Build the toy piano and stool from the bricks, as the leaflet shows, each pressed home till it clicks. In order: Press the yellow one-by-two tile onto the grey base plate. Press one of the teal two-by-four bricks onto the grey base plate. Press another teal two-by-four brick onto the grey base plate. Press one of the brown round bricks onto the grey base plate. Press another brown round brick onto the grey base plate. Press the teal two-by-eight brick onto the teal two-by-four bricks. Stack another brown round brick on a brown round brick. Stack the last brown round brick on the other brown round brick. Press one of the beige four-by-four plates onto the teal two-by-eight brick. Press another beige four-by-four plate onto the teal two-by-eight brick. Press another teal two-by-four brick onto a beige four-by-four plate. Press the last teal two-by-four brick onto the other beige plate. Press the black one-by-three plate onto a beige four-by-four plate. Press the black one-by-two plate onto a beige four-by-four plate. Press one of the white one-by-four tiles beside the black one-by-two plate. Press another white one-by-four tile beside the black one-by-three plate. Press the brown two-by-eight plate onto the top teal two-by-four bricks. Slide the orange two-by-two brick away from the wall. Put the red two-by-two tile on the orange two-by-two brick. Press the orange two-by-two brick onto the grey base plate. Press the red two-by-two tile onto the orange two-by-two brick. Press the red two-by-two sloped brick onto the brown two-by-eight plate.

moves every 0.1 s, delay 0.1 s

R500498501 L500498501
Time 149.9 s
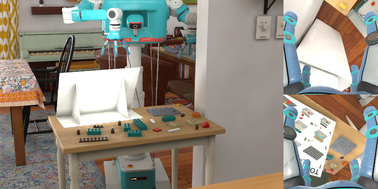C514 R464575795501600500599499512126t500427623i572500623m500572623r428500623e399524828 L571583808501600500401501489126t500573623i573500623m500427623r427500623e602556868

R491494500499501499500 L488492496496503502500e502494497
R478487498498503497500 L471481488489507504500e504484491
R463484496497506496500 L459473484486509505500e504476487
R454485494495507495500 L455471484485510506500e503473486
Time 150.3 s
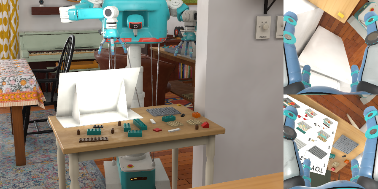C514 R458572794503600498600497509126t500427623i572500623m500572623r428500623e394523830 L563579805497599491400496496126t500573623i573500623m500427623r427500623e603553867

R450488493495508494500 L454472486485511507500e499479488
R449490493495508494500 L454472490485511508500e492490489
R448491493494508495500 L453470494485511508500
R449493494494508495500 L453470498486511507500
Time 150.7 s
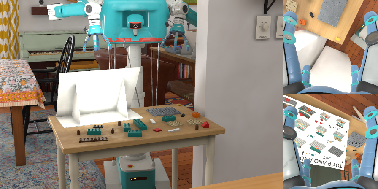C514 R436568791511599489599489498126t500427623i572500623m500572623r428500623e375520839 L543567799483594471402487514126t500573623i573500623m500427623r427500623e602544861

R452497494495508495500 L452470501486512508500
R456503494495507496500 L453471504487512508500
R469504496496504498500 L453472508488512509500
R486501499498502499500 L453473512488512509500
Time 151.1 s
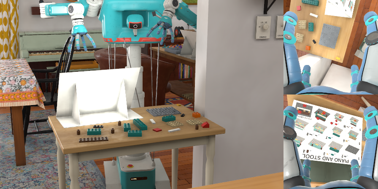C514 R417568788515597480598482488126t500427623i572500623m500572623r428500623e361518852 L522554799466584458408480534126t500573623i573500623m500427623r427500623e595544856

L454475516489512510500e480511495
L454478521490513510500e480512496
L455483526491513511500
L456487530493513513500
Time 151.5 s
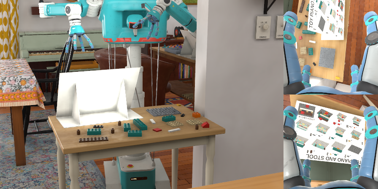C514 R415568788516597479597481487126t500427623i572500623m500572623r428500623e359518854 L502544807446571454420474554126t500573623i573500623m500427623r427500623e586547854

L462499531499510515500
L469512531504508515500
L480525525509504514500
L490534516513500513500
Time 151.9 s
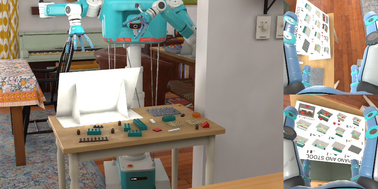C514 R415568788516597479597481487126t500427623i572500623m500572623r428500623e359518854 L486546820427557463435458563126t500573623i573500623m500427623r427500623e580557857

L499540509515496511500
L504544505516494509500
L507546503516493508500
L509548502516492507500e506524533
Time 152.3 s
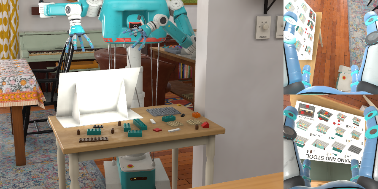C514 R415568788516597479597481487126t500427623i572500623m500572623r428500623e359518854 L486564824420553471440435547126t500573623i573500623m500427623r427500623e580572870

L511549501516490506500e506521532
L513550502516490505500e504519533
L514551504515490504500e502517534
L516552505515489504500e502515534
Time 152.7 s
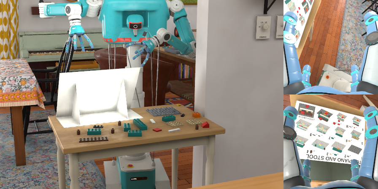C514 R415568788516597479597481487126t500427623i572500623m500572623r428500623e360518854 L491585824420553472441422521126t500573623i573500623m500427623r427500623e582582884

L517553508515488503500
L517552510514489502500
L518551512513489502500
L518550514512489502500
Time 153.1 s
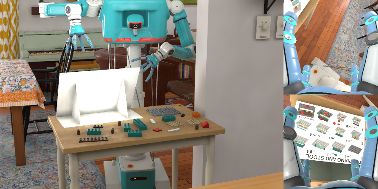C514 R415568788516597479597481487126t500427623i572500623m500572623r428500623e359518854 L498609828422556471443418494126t500573623i573500623m500427623r427500623e583588899

L519550517512488501500
L519548518512488500500
L519547520511489500500e501504526
L520546522510489500500
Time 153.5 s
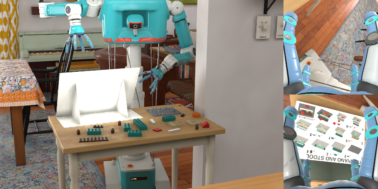C514 R415568788516597479597481487126t500427623i572500623m500572623r428500623e360518854 L506630834427560468448420470126t500573623i573500623m500427623r427500623e582591912

L521545525510489499500
L520543527510489498500
L520543529509490498500
L520542531509490498500
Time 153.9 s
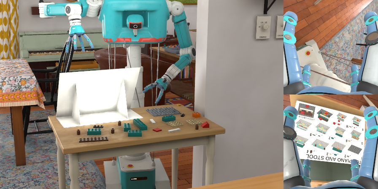C514 R415568788516597479597481487126t500427623i572500623m500572623r428500623e360518854 L515650845433566467453427450126t500573623i573500623m500427623r427500623e582592924

L521540533509489498500
L521537534509490497500
L521536537509490496500e499497521
L521535538508490496500
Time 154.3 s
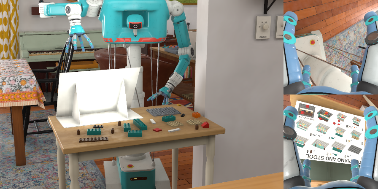C514 R415568788516597479597481487126t500427623i572500623m500572623r428500623e359518854 L524668859441573466459437434126t500573623i573500623m500427623r427500623e580592934

L521533539508491496500
L521531540508491496500
L521529542507491495500
L521527544507492495500
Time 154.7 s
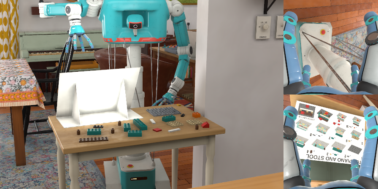C514 R415568788516597479597481487126t500427623i572500623m500572623r428500623e359518854 L534683876450580468466448422126t500573623i573500623m500427623r427500623e579591943

L515518534505494496500
L507508516
hold
hold
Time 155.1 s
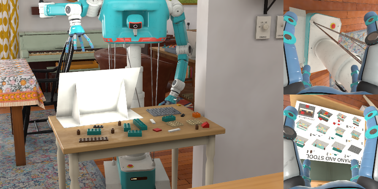C514 R415568788516597479597481487126t500427623i572500623m500572623r428500623e359518854 L539689887456584469469453417126t500573623i573500623m500427623r427500623e577589949

hold
hold
L500498500
R500498501
L500498500
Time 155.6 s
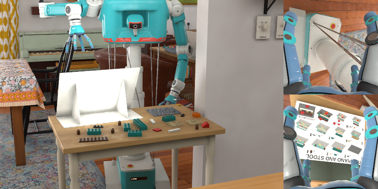C514 R415568788516597479597481487126t500427623i572500623m500572623r428500623e360518854 L539689887456584469469453417126t500573623i573500623m500427623r427500623e577590949

hold
hold
L501500503501499500500
L509510519504497498500
L517519537506494496500
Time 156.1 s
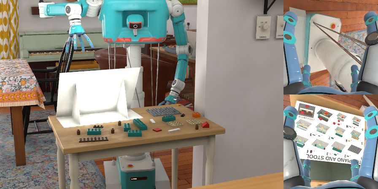C514 R415568788516597479597481487126t500427623i572500623m500572623r428500623e359517854 L539689887456584469470454417126t500573623i573500623m500427623r427500623e577589949

L520520548506493494500
L520517550507493493500e496494519
L519516551507493493500
L519515551506493493500
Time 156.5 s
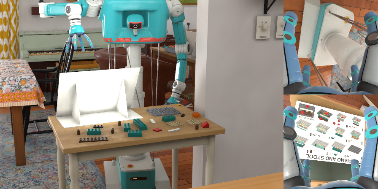C514 R415568788516597479597481487126t500427623i572500623m500572623r428500623e359518854 L548697905466590474475464410126t500573623i573500623m500427623r427500623e576587956

L520514551506493493500
L520512551507494493500
L518508552507494493500
L517503553506495493500
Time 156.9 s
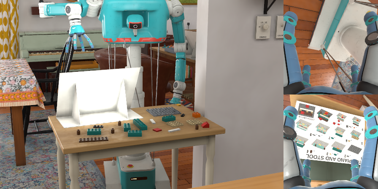C514 R415568788516597479597481487126t500427623i572500623m500572623r428500623e359518854 L557704927478595480481475405126t500573623i573500623m500427623r427500623e573585962

L517501553506496492500
L518501553506496492500
L517501554507495493500
L517501550506496493500
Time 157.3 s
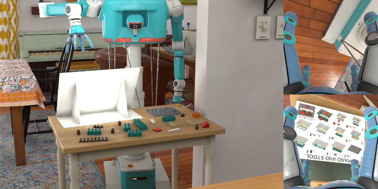C514 R415568788516597479597481487126t500427623i572500623m500572623r428500623e359518854 L565706950489599487485486402126t500573623i573500623m500427623r427500623e570581969

L510500530504498495500
L504499511
hold
hold
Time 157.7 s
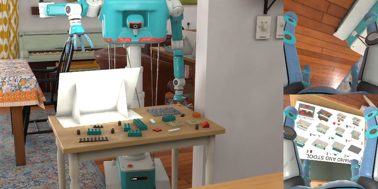C514 R415568788516597479597481487126t500427623i572500623m500572623r428500623e359518854 L570706964497600493488493401126t500573623i573500623m500427623r427500623e569580971

hold
hold
B496500497
B486500488
B471501474
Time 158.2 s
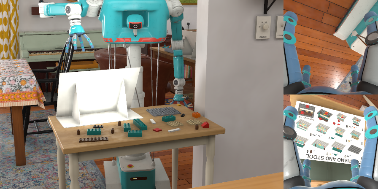C514 R415568788516597479597482487126t500427623i572500623m500572623r428500623e359518854 L570706964497600493488493401126t500573623i573500623m500427623r427500623e569580972

R493500503 B457502458
L490496500 B449500454
B443500447
R503500500 L500498496 B442500438
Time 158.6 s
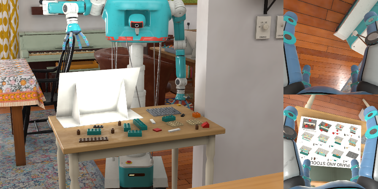C514 R403568812514596478596481479126t500427623i572500623m500572623r428500623e353517884 L573706975496600493480493402126t500573623i573500623m500427623r427500623e570580982

B446500433
B452500434
B462502445
R495508483 L495495492 B475504474
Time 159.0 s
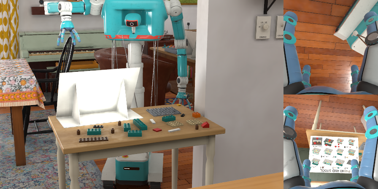C514 R387565853510596475592482466126t500427623i572500623m500572623r428500623e347518925 L578707986495600492466491407126t500573623i573500623m500427623r427500623e577581992

L500498499
R505496498 L500498501 B503506497
L495494497500500500500 B515506494
B525506487
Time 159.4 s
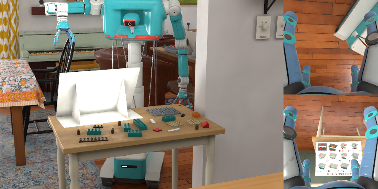C514 R382566861509596475590482461126t500427623i572500623m500572623r428500623e347519935 L579707986495600494462492408126t500573623i573500623m500427623r427500623e578581993

B535505478
R501499499 L499498497 B544504469
B552503459
L497496495500500500500 B560501450
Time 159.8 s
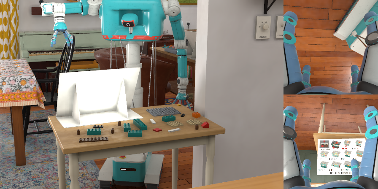C514 R379567846509596475590482461126t500427623i572500623m500572623r428500623e344519921 L576707972494600494462492408126t500573623i573500623m500427623r427500623e575581979

R498501496 B564499447
L494496496 B569497447
R485511491 L487492492 B569496448
L489492494 B567496447
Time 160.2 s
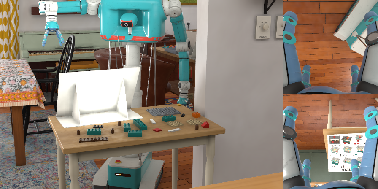C514 R367566828506596475587482455126t500427623i572500623m500572623r428500623e337519905 L573707938493600494455492411126t500573623i573500623m500427623r427500623e570581946

L494496499499500501500 B566495451
L494497504 B565493457
B559491471
B551491485
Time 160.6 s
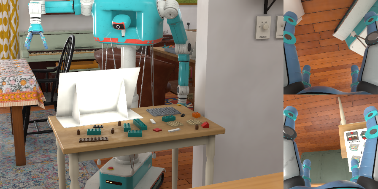C514 R347567815503597474580482443126t500427623i572500623m500572623r428500623e328518903 L566706897492600495443492418126t500573623i573500623m500427623r427500623e565580908

R501501498 L496498498 B543491493
L499499501 B534492497
L504502506 B524493502
L509506511 B511492506
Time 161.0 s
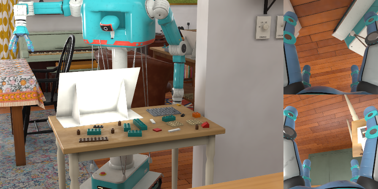C514 R330570802503597476576482438126t500427623i572500623m500572623r428500623e320516897 L554704872493600497438493421126t500573623i573500623m500427623r427500623e560580884

L511510509499500501500 B504492508
B501492512
L499507502500500500500 B502492519
B504493524
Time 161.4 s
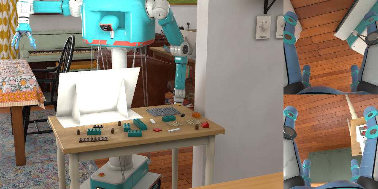C514 R337565804501596474577483439126t500427623i572500623m500572623r428500623e319515895 L558706873492600495439491421126t500573623i573500623m500427623r427500623e561580880

L490497496 B505493533
R489511485 L492495493 B506492538
B508491545
L497497503 B509491556
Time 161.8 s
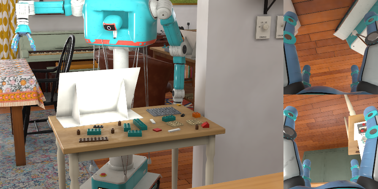C514 R338568791504597475581482444126t500427623i572500623m500572623r428500623e319518880 L557706877494600496444493418126t500573623i573500623m500427623r427500623e557580886

R506493515 B510493568
L507505507 B509493579
B504491584
B502489577
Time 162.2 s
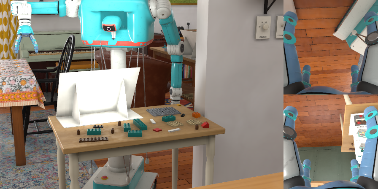C514 R351567769508597475588482456126t500427623i572500623m500572623r428500623e318515857 L554705885494600495456493410126t500573623i573500623m500427623r427500623e556580893

L501504502499499500500 B507490575
B512493572
L504504494 B515495586
R497502498 L499502503 B518498603
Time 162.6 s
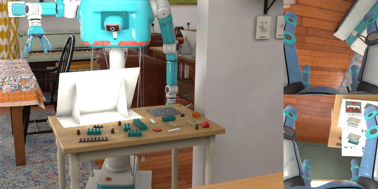C514 R370567751512597477594482472126t500427623i572500623m500572623r428500623e322516827 L549706900496600493474492404126t500573623i573500623m500427623r427500623e550580907

B519501602
L502504501 B518506592
B518510586
B518514576
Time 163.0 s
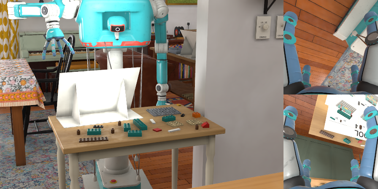C514 R404568721518597482598482501126t500427623i572500623m500572623r428500623e337516781 L533706916498600493503493400126t500573623i573500623m500427623r427500623e532581924

R497500502500500500500 L501503501 B517519563
B515523557
L505499495 B514524560
L503497496 B514520558
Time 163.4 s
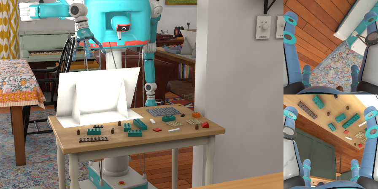C514 R444567705523596487594481528126t500427623i572500623m500572623r428500623e368517742 L516707928501600492530492405126t500573623i573500623m500427623r427500623e514581933

R495498501 L496496500 B513520559
B513523553
B514525553
L503500501 B515523553
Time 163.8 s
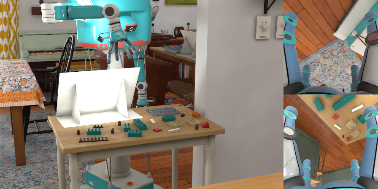C514 R482568699525597493586481548126t500427623i572500623m500572623r428500623e399518719 L501706932502600492551492414126t500573623i573500623m500427623r427500623e496580937

B516523550
B515525544
B514525540
R501498501 B512525536
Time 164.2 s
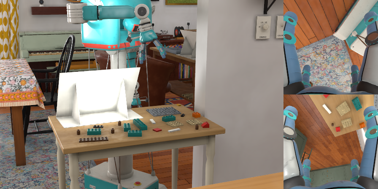C514 R516568701526597498574481564126t500427623i572500623m500572623r428500623e430518704 L488706934503600493567493426126t500573623i573500623m500427623r427500623e483580938

B510526533
L497499501 B508528529
B507530519
B506531511
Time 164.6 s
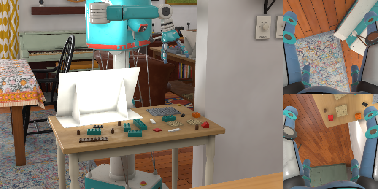C514 R539568706526597502564481574126t500427623i572500623m500572623r428500623e454518696 L478706932504600494577493436126t500573623i573500623m500427623r427500623e472580936

R501501498 L502498499500501500500 B505530509
R497499499 B504531504
B502531500
hold
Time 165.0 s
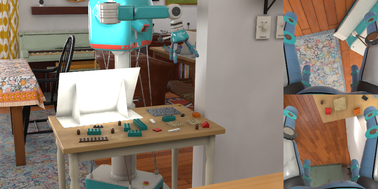C514 R548568708525597503561482577126t500427623i572500623m500572623r428500623e463518695 L477706931504600494579493439126t500573623i573500623m500427623r427500623e470580935

L500499500
hold
hold
hold
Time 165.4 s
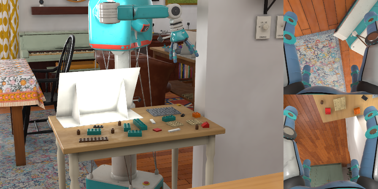C514 R548568708526597503561481577126t500427623i572500623m500572623r428500623e463518695 L477706931505600494579492439126t500573623i573500623m500427623r427500623e470580935

hold
hold
hold
R500500500 L500500500 B500500500
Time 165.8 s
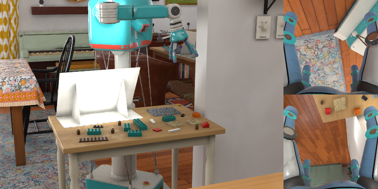C514 R548568708526597503561481577126t500427623i572500623m500572623r428500623e463518695 L477706932505600493579492439126t500573623i573500623m500427623r427500623e471580935

R500506500e500512500 L500506500e498508496
R500515501e501525500 L500514502e495516493
R499522500e500531500 L498522498e498523492
R499524500e500531500 L499524500e503526493
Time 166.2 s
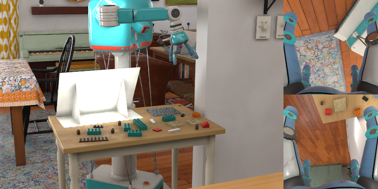C514 R548571708526597503561482577126t500427623i572500623m500572623r428500623e463523695 L478710932505600493579492439126t500573623i573500623m500427623r427500623e470584933

R500522500e500529500 L501523500e501525490
R500519500e501526500 L499519501e493522486
R500512500e501523500 L499513500e484518483
Re501514500 Le487509486
